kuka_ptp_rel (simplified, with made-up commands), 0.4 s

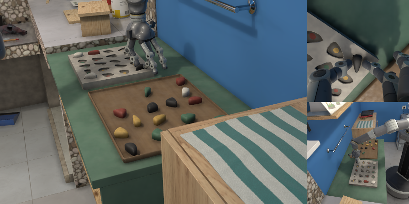R joints -7 74 -51 74 41 70 30, 678 -236 51, 0 0 -100, -19 -98 0, 23, tips 0 -26 175, 30 95 176, 0 21 178, -30 95 176. Torso joints 886. Base. Camera -622 -1006 628, 78 44 -45, 46 -88 -5

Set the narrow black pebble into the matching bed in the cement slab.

PTP_REL {A1 0.03, A2 -1.73, A3 -0.49, A4 0.92, A5 -1.31, A6 0.99, A7 -0.68}
GRIP(47.7)
SET_thumb({thumb_x 0.0, thumb_y -8.0, thumb_z 0.1})
SET_index({index_x 0.0, index_y 26.3, index_z -16.3})
SET_middle({middle_x 0.0, middle_y 10.5, middle_z -0.1})
SET_ring({ring_x 0.0, ring_y 26.5, ring_z -16.4})
